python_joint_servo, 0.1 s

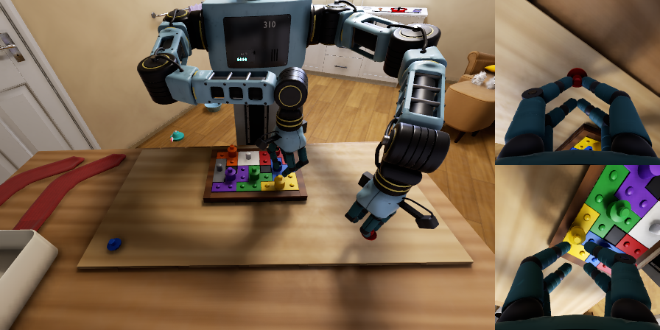R joints 80 5 -86 83 -98 90 46, 431 67 105, -3 3 -100, -85 -53 1, 18, tips 19 -17 131, 19 17 131, -19 17 131, -19 -17 131. L joints 89 29 -102 57 -82 80 -31, 597 223 75, -3 -3 -100, 53 -85 0, 10, tips 18 13 131, 19 -13 131, -19 -8 129, -19 7 129. Torso joints 677. Base. Camera 881 -23 522, -74 -3 -67, 0 100 -4
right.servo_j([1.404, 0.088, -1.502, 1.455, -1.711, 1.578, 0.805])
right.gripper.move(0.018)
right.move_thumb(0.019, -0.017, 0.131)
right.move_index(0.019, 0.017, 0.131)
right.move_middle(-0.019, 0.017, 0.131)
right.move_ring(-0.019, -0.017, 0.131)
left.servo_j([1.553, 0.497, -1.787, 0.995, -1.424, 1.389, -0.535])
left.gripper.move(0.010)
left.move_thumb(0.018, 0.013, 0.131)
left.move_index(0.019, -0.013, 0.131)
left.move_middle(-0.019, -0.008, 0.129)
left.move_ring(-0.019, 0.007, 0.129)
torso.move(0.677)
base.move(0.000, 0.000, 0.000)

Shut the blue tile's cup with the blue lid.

right.servo_j([1.404, 0.136, -1.496, 1.489, -1.707, 1.575, 0.773])
right.gripper.move(0.022)
right.move_thumb(0.019, -0.019, 0.131)
right.move_index(0.019, 0.020, 0.131)
right.move_middle(-0.019, 0.019, 0.131)
right.move_ring(-0.019, -0.020, 0.131)
left.servo_j([1.579, 0.519, -1.783, 1.043, -1.422, 1.409, -0.509])
left.gripper.move(0.000)
left.move_thumb(0.018, 0.008, 0.130)
left.move_index(0.019, -0.007, 0.128)
left.move_middle(-0.019, -0.007, 0.129)
left.move_ring(-0.019, 0.006, 0.128)
